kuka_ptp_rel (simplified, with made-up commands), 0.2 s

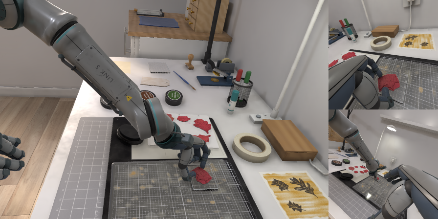R joints 151 62 30 129 -53 -16 12, 473 -61 242, 5 49 -87, 77 54 34, 93, tips 15 -10 122, 21 103 119, 4 105 123, -13 105 119, -28 101 98. L joints 107 -5 -4 57 -46 -29 131, 756 238 23, 37 -20 -91, -42 -91 3, 11, tips 17 -25 104, 18 -69 104, 7 -33 73, -8 -30 66, -17 -30 59. Torso joints 740. Camera 745 -202 478, -18 82 -54, 96 27 9

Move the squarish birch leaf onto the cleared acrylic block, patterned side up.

R: PTP_REL {A1 0.21, A2 0.08, A3 -0.14, A4 0.12, A5 -0.07, A6 -0.01, A7 0.07}
L: PTP_REL {A1 0.76, A2 0.01, A3 0.11, A4 0.60, A5 0.15, A6 -0.10, A7 -0.20}
L: GRIP(10.9)
L: SET_thumb({thumb_x 0.4, thumb_y 3.9, thumb_z 1.6})
L: SET_index({index_x -0.1, index_y -5.0, index_z 1.1})
L: SET_middle({middle_x 0.0, middle_y 0.0, middle_z 2.0})
L: SET_ring({ring_x 0.2, ring_y 0.1, ring_z 3.3})
